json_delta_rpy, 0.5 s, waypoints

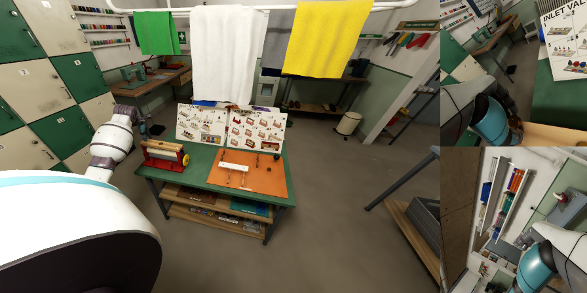R 396 -562 411, 91 39 15, 39 -92 3, 119, tips 21 -14 152, 30 130 154, 6 130 155. L 463 929 194, 0 -1 -100, -51 -86 1, 32, tips 21 -32 154, 30 -85 155, 6 -84 155. Base. Head 37 39. Camera 132 52 750, 62 47 -63, 61 -79 0

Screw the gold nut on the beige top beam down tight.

{"right": {"position": {"x": 0.4, "y": 0.2, "z": 0.0}, "thumb": {"thumb_x": -0.1, "thumb_y": 0.0, "thumb_z": 0.0}}, "left": {"position": {"x": 2.1, "y": 1.3, "z": -3.2}, "rotation": {"roll": 0.9, "pitch": 0.3, "yaw": 51.5}, "grip": 0.17, "thumb": {"thumb_x": 0.1, "thumb_y": -5.9, "thumb_z": -1.0}, "index": {"index_x": 0.0, "index_y": 5.3, "index_z": -0.8}, "middle": {"middle_x": 0.0, "middle_y": 3.1, "middle_z": -1.0}}, "base": {"forward": 0.0, "left": -0.1, "turn_left": 0.0}, "head": {"pan": -0.1, "tilt": 0.0}}
